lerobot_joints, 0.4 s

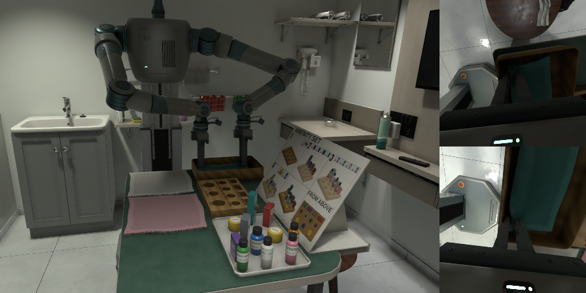R joints 60 -6 -105 92 59 -81 13, 374 167 31, 0 0 -100, 100 4 0, 16. L joints 46 69 -93 125 -136 64 -19, 369 369 32, 8 1 -100, 100 4 8, 16. Torso joints 885. Base. Camera 1737 -34 525, -94 20 -28, 20 98 2
{"right_j1.pos": 59.8, "right_j2.pos": -6.3, "right_j3.pos": -105.4, "right_j4.pos": 92.5, "right_j5.pos": 58.7, "right_j6.pos": -81.0, "right_j7.pos": 13.3, "right_grip.pos": 12, "left_j1.pos": 46.1, "left_j2.pos": 68.7, "left_j3.pos": -92.9, "left_j4.pos": 125.2, "left_j5.pos": -136.1, "left_j6.pos": 64.3, "left_j7.pos": -19.4, "left_grip.pos": 13, "t1.pos": 885.3, "forward.pos": 0.0, "left.pos": 0.0, "turn_left.pos": 0.0}

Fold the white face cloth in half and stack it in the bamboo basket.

{"right_j1.pos": 61.9, "right_j2.pos": -6.0, "right_j3.pos": -103.5, "right_j4.pos": 95.7, "right_j5.pos": 60.6, "right_j6.pos": -83.6, "right_j7.pos": 14.6, "right_grip.pos": 12, "left_j1.pos": 48.8, "left_j2.pos": 70.2, "left_j3.pos": -91.5, "left_j4.pos": 128.0, "left_j5.pos": -130.7, "left_j6.pos": 67.6, "left_j7.pos": -21.3, "left_grip.pos": 13, "t1.pos": 885.3, "forward.pos": 0.0, "left.pos": 0.0, "turn_left.pos": 0.0}
